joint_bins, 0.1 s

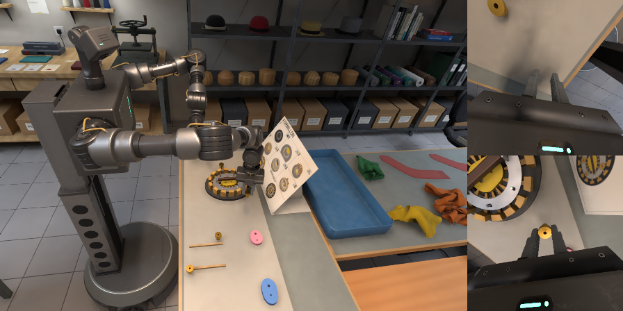R joints 104 20 -123 81 -63 17 -101, 601 -223 109, 1 1 -100, 95 -30 0, 24. L joints 103 14 -118 120 -62 -1 -66, 419 120 85, 0 0 -100, -98 -20 0, 24. Torso joints 746. Base. Camera 328 -964 904, 20 77 -61, 98 -20 7

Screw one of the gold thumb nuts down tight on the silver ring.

132 126 127 139 131 127 106 38 128 128 128 128 128 128 128 55 128 128 128 128
